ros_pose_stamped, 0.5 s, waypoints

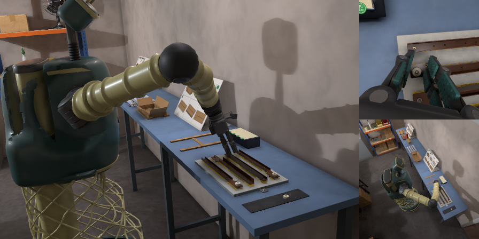R 671 -187 50, 35 -5 -94, -16 -99 0, 29. Base. Camera 272 -1576 619, 13 95 -28, 99 -15 -7
pose: {position: {x: 0.6706, y: -0.1868, z: 0.0497}, orientation: {x: 0.981, y: -0.079, z: 0.179, w: 0.013}}
gripper: {position: 0.0294}
base: {forward: 0.0000, left: 0.0000, turn_left: 0.000}

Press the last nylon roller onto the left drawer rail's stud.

pose: {position: {x: 0.6771, y: -0.2138, z: 0.0917}, orientation: {x: 0.980, y: -0.083, z: 0.179, w: 0.013}}
gripper: {position: 0.0334}
base: {forward: -0.0001, left: 0.0000, turn_left: 0.000}
